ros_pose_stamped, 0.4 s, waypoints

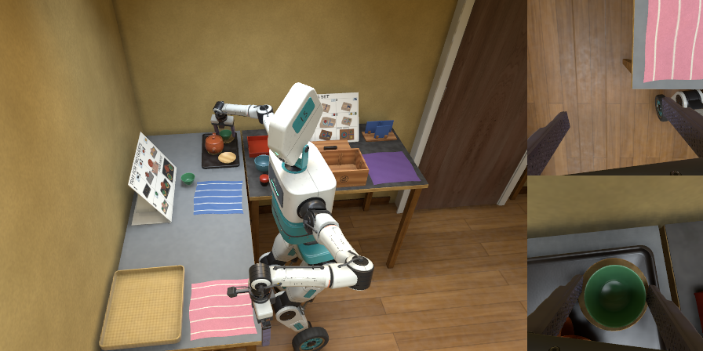R 216 -846 850, -15 -34 -93, -92 40 0, 88. L 341 506 1022, 0 0 -100, 0 -100 0, 128. Base. Camera 502 1143 2227, -20 -73 -65, -97 25 0
right_pose: {position: {x: 0.2157, y: -0.8462, z: 0.8500}, orientation: {x: 0.536, y: -0.823, z: 0.104, w: 0.156}}
right_gripper: {position: 0.0878}
left_pose: {position: {x: 0.3415, y: 0.5055, z: 1.0216}, orientation: {x: 1.000, y: 0.000, z: 0.000, w: 0.000}}
left_gripper: {position: 0.1280}
base: {forward: 0.0000, left: 0.0000, turn_left: 0.000}

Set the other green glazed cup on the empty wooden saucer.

right_pose: {position: {x: 0.2268, y: -0.8328, z: 0.9038}, orientation: {x: 0.545, y: -0.818, z: 0.102, w: 0.154}}
right_gripper: {position: 0.0998}
base: {forward: -0.0001, left: 0.0001, turn_left: 0.000}
